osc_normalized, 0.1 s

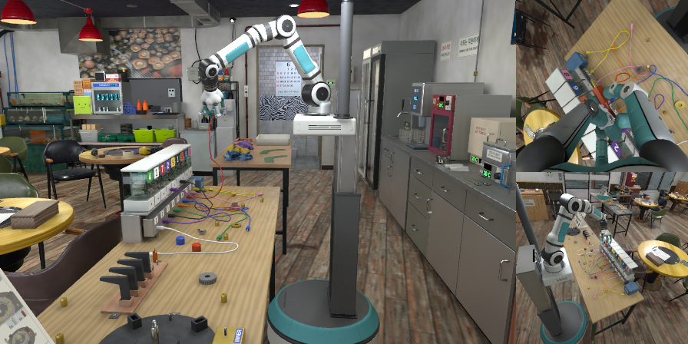R 552 127 1285, 4 -51 -86, 9 86 -50, 39, tips 0 28 100, 13 -1 144, 16 22 108, -16 22 108, -13 -1 144. Base. Camera 106 2040 1418, 12 -97 -21, -99 -12 -1

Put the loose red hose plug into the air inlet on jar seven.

[0.039, 0.077, -0.020, -0.005, 0.028, 0.106, 0.51, 0.000, 0.000, 0.000, 0.000, 0.000, 0.000, 0.000, 0.000, 0.000, 0.000, 0.000, 0.000, 0.000, 0.000, 0.000, 0.000, 0.000, 0.000]
